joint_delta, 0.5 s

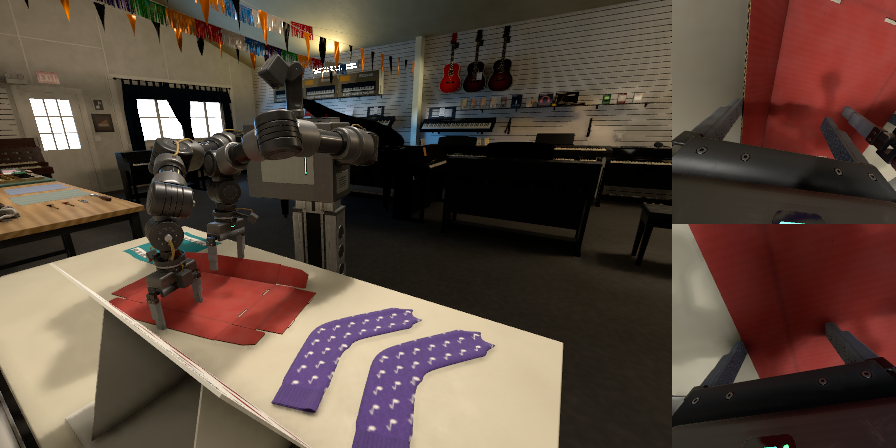R joints 91 -7 -118 50 -69 19 58, 614 -41 814, -2 0 -100, -100 -4 2, 110. L joints 100 -10 -107 102 -72 1 113, 420 -49 869, 10 1 -99, 99 3 10, 110. Torso joints 690. Base. Camera 1098 591 1254, -88 -37 -30, -38 92 -2

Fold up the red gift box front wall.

R496497497495496510497500 L508488482506491442522499 T499 B500500500
